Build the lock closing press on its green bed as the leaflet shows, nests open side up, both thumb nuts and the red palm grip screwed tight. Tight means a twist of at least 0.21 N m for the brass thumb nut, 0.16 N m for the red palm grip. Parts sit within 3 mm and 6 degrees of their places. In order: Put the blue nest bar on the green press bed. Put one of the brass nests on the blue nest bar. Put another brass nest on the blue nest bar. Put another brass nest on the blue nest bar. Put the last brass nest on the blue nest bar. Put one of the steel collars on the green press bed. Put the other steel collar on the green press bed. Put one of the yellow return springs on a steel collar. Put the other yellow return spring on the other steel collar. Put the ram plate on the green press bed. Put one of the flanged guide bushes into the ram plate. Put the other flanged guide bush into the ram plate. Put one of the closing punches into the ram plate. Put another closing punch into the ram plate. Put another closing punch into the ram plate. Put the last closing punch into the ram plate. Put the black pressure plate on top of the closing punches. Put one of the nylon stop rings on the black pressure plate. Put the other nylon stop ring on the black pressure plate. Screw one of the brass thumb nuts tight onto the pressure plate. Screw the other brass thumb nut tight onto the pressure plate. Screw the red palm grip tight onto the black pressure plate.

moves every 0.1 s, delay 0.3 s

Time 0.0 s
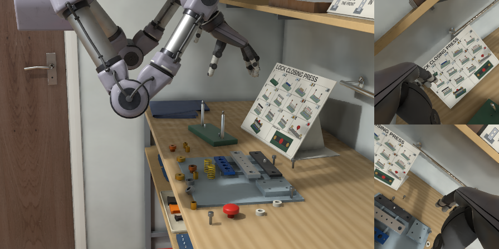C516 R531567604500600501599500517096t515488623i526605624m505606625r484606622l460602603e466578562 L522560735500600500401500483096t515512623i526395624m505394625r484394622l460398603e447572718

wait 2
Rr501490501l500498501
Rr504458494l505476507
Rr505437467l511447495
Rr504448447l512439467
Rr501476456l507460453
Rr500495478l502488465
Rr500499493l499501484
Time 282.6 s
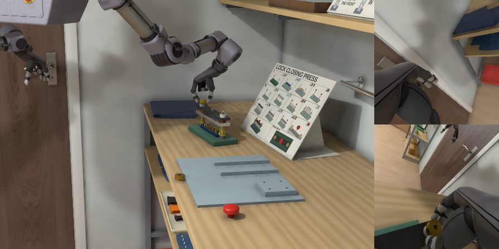C516 R516621754501600501408500538027t515526624i522569625m505567625r489540566l473538559e483565693 L344610783500600500453500412096t515512623i526395624m505394625r484394622l460398603e279569699

R499501499499545500500t501508498i500495500m500494499r500500498l500500499
R498501498500555500500t502515496i499492499m500492498r500500497l500500497
R498501500501556500500t502515495i499492498m500492497
R498501500501556500500t503516495i499491498m500491497r500500497
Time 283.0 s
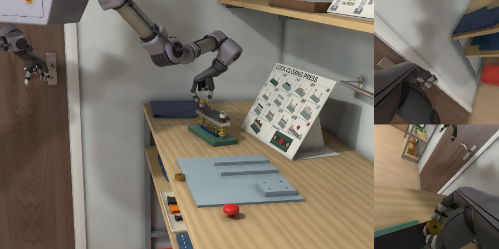C516 R516621754501600500413501549027t515528625i523570625m505569625r489540566l473538559e482568689 L344610783500600500453500412096t515512623i526395624m505394625r484394622l460398603e279568700

R498500501501557499500t503516495r500500497l500500498
R498500501501557499500l500500498
R499500501501557499500r500500497l500500498
R499500501500556499500l500501498
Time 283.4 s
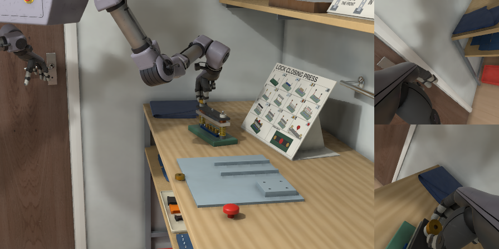C516 R516621754500600499475501597023t514529624i522568625m505566625r489540563l473538556e474580670 L344610783500600500453500412096t515512623i526395624m505394625r484394622l460398603e279568700

R499500502500555499500
R500500502500557499500r500501498l500501498
R500500502499557499500
R500500502499557499500
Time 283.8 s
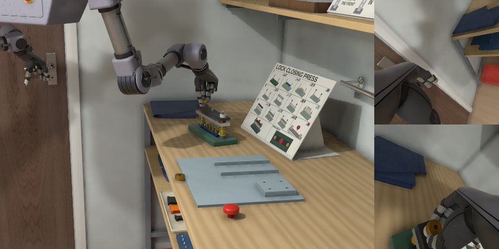C516 R516621754499600500554501584022t514529624i522567625m505566625r489540559l473538554e455587670 L344610783500600500453500412096t515512623i526395624m505394625r484394622l460398603e279569700

R500500502499556498500r500501499l500501499
R501499502499556498500
R501499501499556499500
R501499501499556500500r500501499l500501499
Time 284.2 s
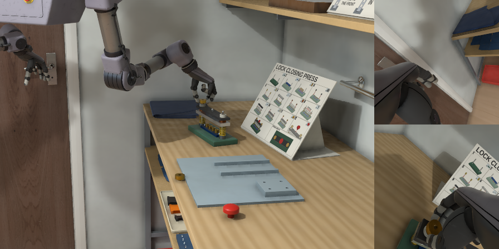C516 R515621754499600501598501518022t514529624i522567625m505566625r488541557l473539552e444585684 L344610783500600500453500412096t515512623i526395624m505394625r484394622l460398603e279569699

R501499501499552500500
R501498500498533499500
R501498500498513500500
hold
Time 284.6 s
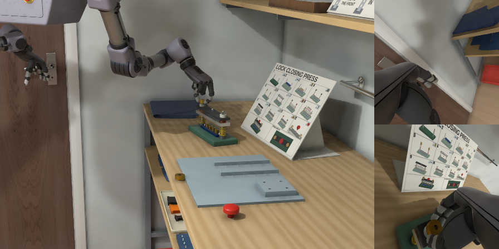C516 R516621755500600501580501440022t514529624i522567625m505566625r488542556l472540551e449575702 L344610783500600500453500412096t515512623i526395624m505394625r484394622l460398603e279569699

hold
R501499500500499500500t502513497i500494498m500494498
R501499500500498500500t501504499i500498499m500498499
R501499500500496500500t500499500i500501500m500501500
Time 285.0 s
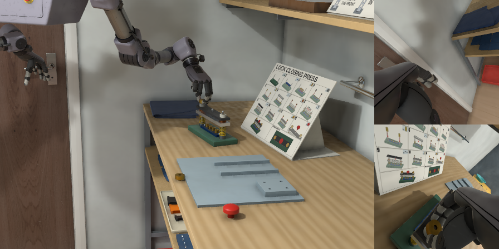C516 R516621755500600500559500419022t514529624i522567625m505566625r488543556l472540551e454569709 L344610783500600500453500412096t515512623i526395624m505394625r484394622l460398603e279568700

R501499500500490500500
R500500500500472500500i500501500m500501500
R499501500500455500500t500500499i500501500m500501500
R498501499500448500500t500498500i500503500m500503500
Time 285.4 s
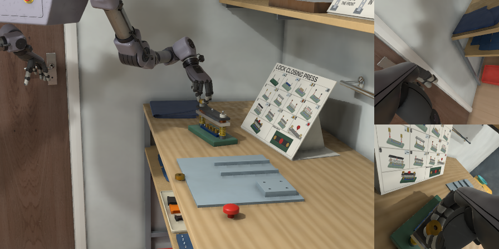C516 R516621755500600500561500421024t514527624i522568625m505566625r488543556l472540551e453570708 L344610783500600500453500412096t515512623i526395624m505394625r484394622l460398603e279568700

R499501499501446500500t500497500m500504500
R500501499501445501500t500497500m500502500r500500501
R500501499500445500500m500501500r500498505l500499504
R500500499501446500500t501499500r500499505
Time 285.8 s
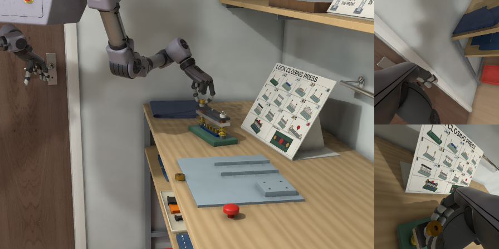C516 R516621755500600499594500466028t514526624i522569625m505568625r488543556l472540551e446579696 L344610783500600500453500412096t515512623i526395624m505394625r484394622l460398603e279568700

R500500499501445501500r500499505l500499504
R500500499501444501500r500499505l500499504
R500500500501444501500r500499505l500499504
R500500500501444501500l500499504
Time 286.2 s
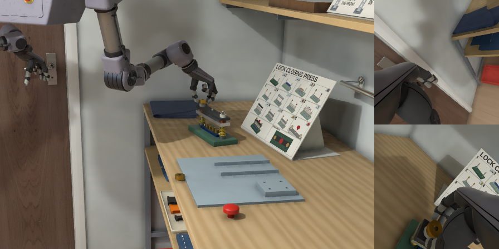C516 R515621754500600499590500544032t514523624i523571625m505571625r488541560l472540554e445586680 L344610783500600500453500412096t515512623i526395624m505394625r484394622l460398603e279568700

R500499499501446502500l500499502
R501499499500445502500l500499501
R501499500500445502500
R501499500501446502500
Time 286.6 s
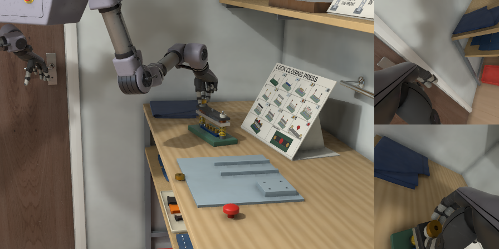C516 R515621754501600499530501595033t515523624i523571625m505571625r489540565l473538558e460586668 L344610783500600500453500412096t515512623i526395624m505394625r484394622l460398603e279568700

R501500500500445502500t500501500i500498500m500498500
R501500500500445502500t500504500i500495500m500495500
R500499501500448502500m500495500
R499498500499466502500t500504500i500495500m500495500
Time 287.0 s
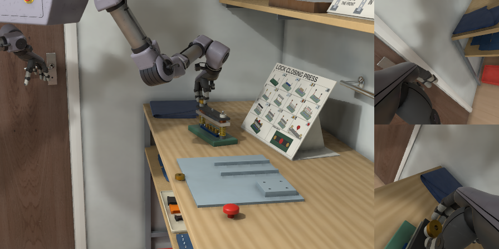C516 R516621754502600499452501588033t515523624i523571625m505571625r489540566l473538559e477577673 L344610783500600500453500412096t515512623i526395624m505394625r484394622l460398603e279568700

R499498499499485501500t500503501i500499500m500500499
R499499498499498501500t500501499i500498499m500499499
R500500499499507500500t501508498i500495498m500496498r500500499l500500499
R500501500499526500500t502514496i499492498m500492498r500500497l500500497
